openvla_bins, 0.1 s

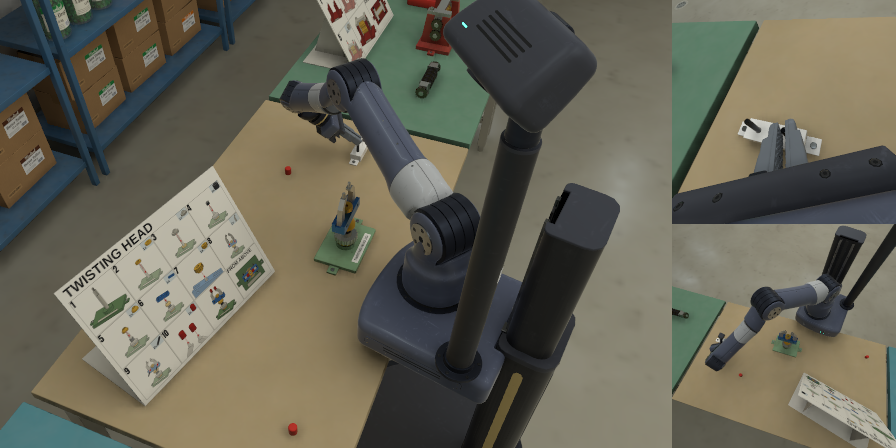R 57 -239 1723, 73 42 55, 11 71 -69, 7. Base. Camera 1152, 0 -69 -73

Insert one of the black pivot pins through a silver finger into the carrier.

128 126 126 128 128 128 0 128 128 128
